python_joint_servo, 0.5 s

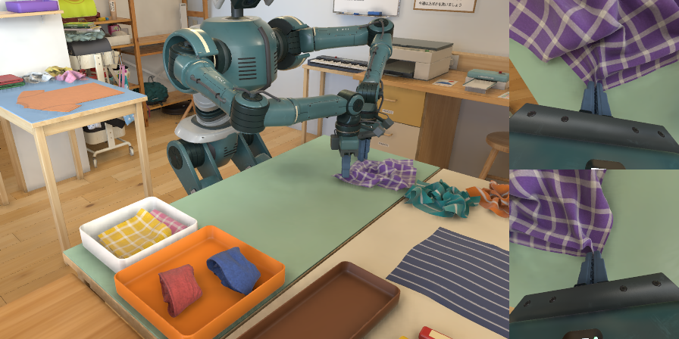R joints 76 13 -89 88 -104 85 36, 448 9 29, 2 3 -100, 64 -77 -1, 2. L joints 100 41 -123 112 86 -61 45, 410 172 14, 3 -2 -100, -43 -90 1, 3. Torso joints 293. Base. Camera 1028 -982 565, -62 66 -42, 73 69 -1
right.servo_j([1.333, 0.232, -1.556, 1.536, -1.812, 1.492, 0.620])
right.gripper.move(0.002)
left.servo_j([1.741, 0.716, -2.140, 1.958, 1.496, -1.073, 0.782])
left.gripper.move(0.003)
torso.move(0.293)
base.move(0.000, 0.000, 0.000)

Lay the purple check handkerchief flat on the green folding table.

right.servo_j([1.353, 0.238, -1.542, 1.550, -1.794, 1.513, 0.624])
right.gripper.move(0.003)
left.servo_j([1.771, 0.726, -2.116, 1.965, 1.535, -1.107, 0.762])
left.gripper.move(0.005)
